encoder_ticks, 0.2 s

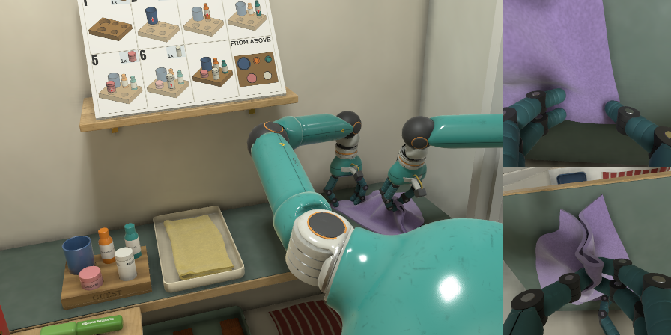R joints 137 36 -83 96 86 -79 -25, 526 90 89, 35 12 -93, -43 90 -5, 0, tips 0 -2 142, 12 14 145, -12 12 147. L joints 129 61 -98 74 -74 78 156, 644 230 19, 6 1 -100, -48 88 -2, 40, tips 0 27 145, 12 -30 146, -12 -30 146. Torso joints 318. Base. Camera -610 146 703, 88 25 -42, 24 -97 -6
3604,2452,1106,3135,3032,1152,1768,0,0,-2,142,12,14,145,-12,12,147,3511,2746,930,2886,1202,2935,3822,40,0,27,145,12,-30,146,-12,-30,146,318,0,0,2048

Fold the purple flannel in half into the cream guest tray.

3604,2451,1105,3133,3032,1152,1768,0,0,16,131,12,3,140,-12,-8,137,3507,2752,928,2888,1201,2935,3819,43,0,33,146,12,-27,146,-12,-27,146,318,0,0,2048
